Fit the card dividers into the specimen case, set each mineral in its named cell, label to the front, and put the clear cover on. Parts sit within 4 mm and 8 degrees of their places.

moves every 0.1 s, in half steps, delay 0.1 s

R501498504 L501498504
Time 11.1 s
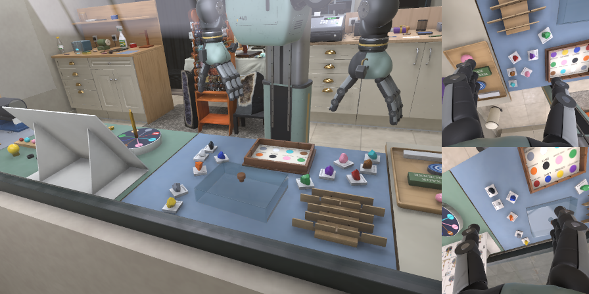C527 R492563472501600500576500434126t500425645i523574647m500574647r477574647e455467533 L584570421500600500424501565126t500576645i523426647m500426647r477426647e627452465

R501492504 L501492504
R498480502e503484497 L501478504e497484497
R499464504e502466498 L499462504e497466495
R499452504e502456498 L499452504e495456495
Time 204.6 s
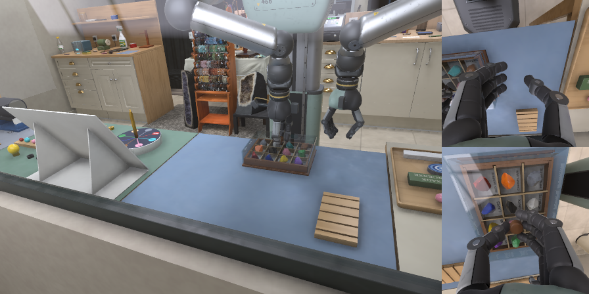C527 R540608470503599512542488590018t500482646i523510645m500519648r477508645e473504470 L588604460500600500582500443030t500525645i523477646m500477647r477477646e642500422

R498504502
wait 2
Rt500507498m500488496r500499500
Rt500502499m500496499
Rt500499500m500501500r500501500
Ri500501500
Rt500499500i500502500r500502500
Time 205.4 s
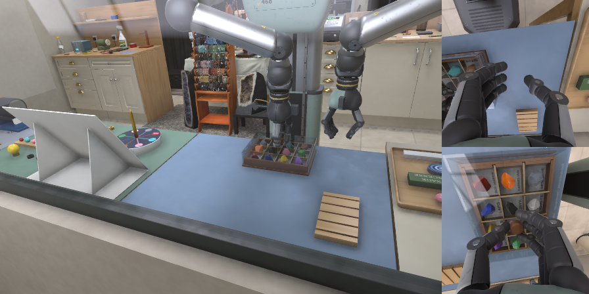C527 R540609469503599512542488590021t500482645i523510645m500521648r477509645e473505470 L588604460500600500582500443030t500525645i523477646m500477647r477477646e642500422

Rt500499500m500501500r500502500
Rt500496500i500504500m500503500r500504500
Rt500492500i500508501m500506499r500510501
R500500502t500488499i500512501m500507498r500514501
Rt500486499i500512501m500505499r500513501
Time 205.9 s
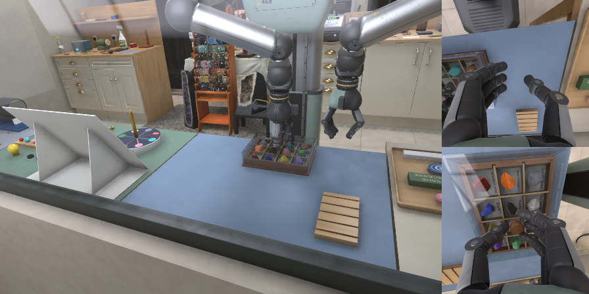C527 R540609470503599512542488590028t500479645i523516645m500524648r477515645e473505470 L588604460500600500582500443030t500525645i523477646m500477647r477477646e642500422

Rt500488500i500509501m500502500r500509501
R498500502t500490500
hold
R498494502t500495500
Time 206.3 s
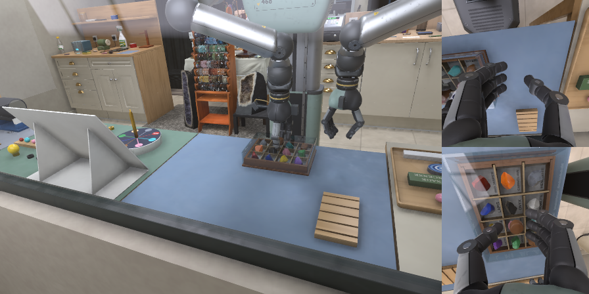C527 R540609470503599512542488590042t500468644i523526646m500528647r477526647e473505470 L588604460500600500582500443030t500525645i523477646m500477647r477477646e642500422

R498484502t500498500i500501500r500501500
R497466503t500503501
R493452504t500506501
R479440507e481446498
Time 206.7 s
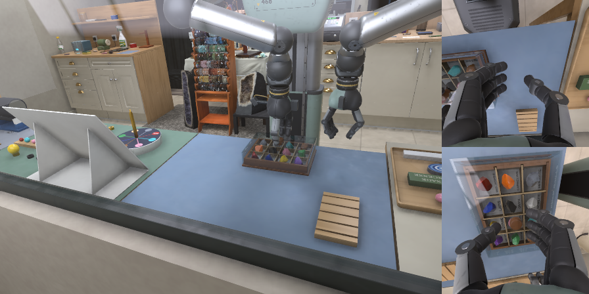C527 R539604470503599512542488590044t500466645i523527646m500528647r477527647e472503470 L588604460500600500582500443030t500525645i523477646m500477647r477477646e642500422

R467430509t500504500e473420500
R455432512e459430511
R454444514e455452518
R462460512
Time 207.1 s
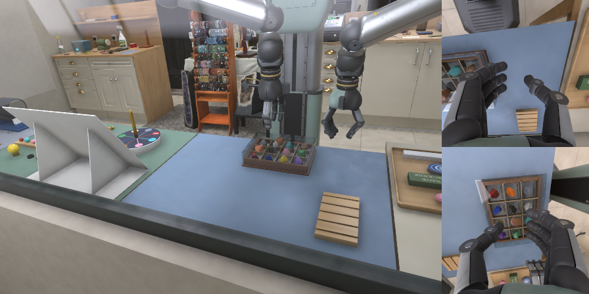C527 R532590471503599511541489590039t500470645i523527646m500528647r477527647e466490471 L588604460500600500582500443030t500525645i523477646m500477647r477477646e642500422

R475474509
R489488504
R498496502 L500498502
hold
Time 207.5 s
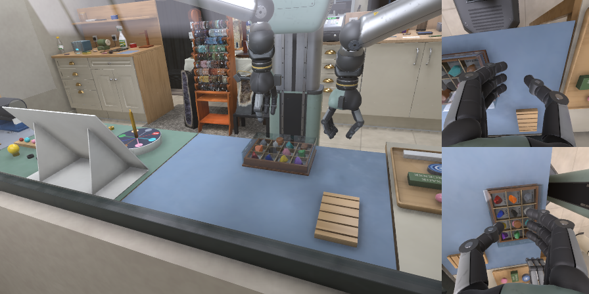C527 R527585472503599511541488590039t500471645i523527646m500528647r477527647e460484474 L588604460500600500582500443030t500525645i523477646m500477647r477477646e642500422

hold
hold
hold
hold
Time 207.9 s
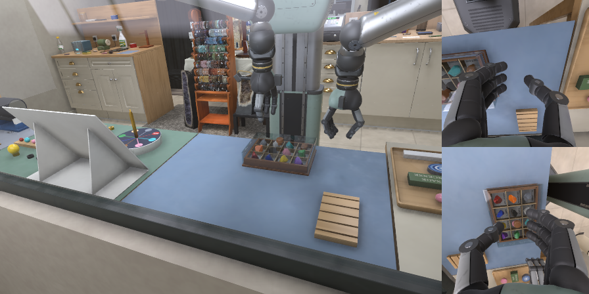C527 R528585472503599512541488590039t500471645i523527646m500528647r477527647e460484474 L588604460500600500582500443030t500525645i523477646m500477647r477477646e642500422

hold
hold
hold
hold
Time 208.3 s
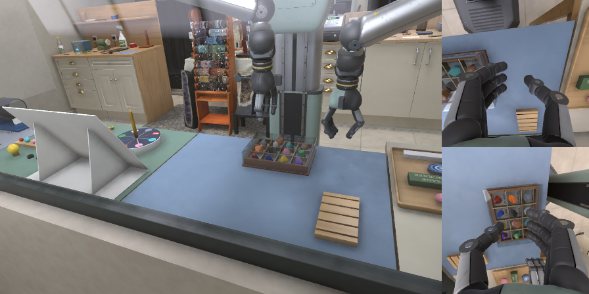C527 R528585472503599512541488590039t500471645i523527646m500528647r477527647e460485474 L588604460500600500582500443030t500525645i523477646m500477647r477477646e642500422

done
